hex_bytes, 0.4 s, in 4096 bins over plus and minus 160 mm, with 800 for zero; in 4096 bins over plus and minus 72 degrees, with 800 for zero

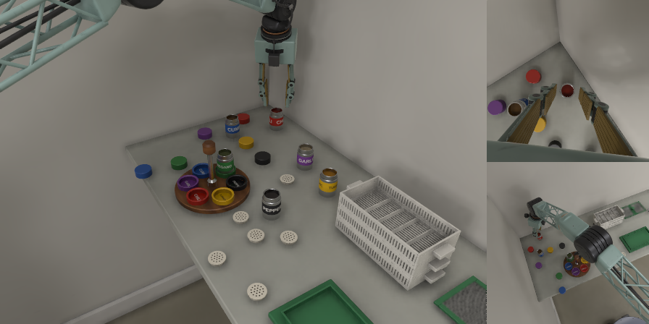R 97 577 1210, 4 97 24, 98 0 -19, 60. Camera 694, -2 57 82, 100 3 0

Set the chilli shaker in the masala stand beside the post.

78B7F498A800800800A89
